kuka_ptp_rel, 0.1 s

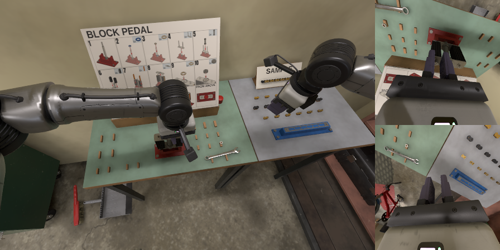R joints 100 65 -95 115 94 -82 8, 480 -317 203, 13 12 -98, 66 -75 0, 17. L joints 98 16 -102 104 95 -79 -89, 453 -12 142, 0 0 -100, -6 100 0, 15. Torso joints 272. Base. Head -8 60. Camera 226 -10 604, 49 -7 -87, -14 -99 0

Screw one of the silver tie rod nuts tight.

L: PTP_REL {A1 0.47, A2 -0.56, A3 -0.59, A4 -0.62, A5 0.51, A6 0.55, A7 12.45}
